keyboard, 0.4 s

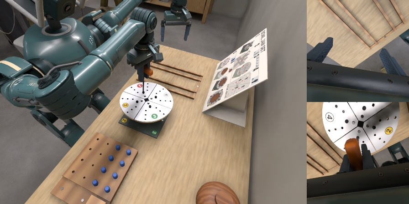R -17 421 504, 0 100 0, -69 1 -72, 17. L 122 414 796, 1 100 1, -99 1 -15, 106. Base. Camera 617, 4 75 67, 100 -5 0

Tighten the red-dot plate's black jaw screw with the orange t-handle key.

R> f1 w2 q45 x17
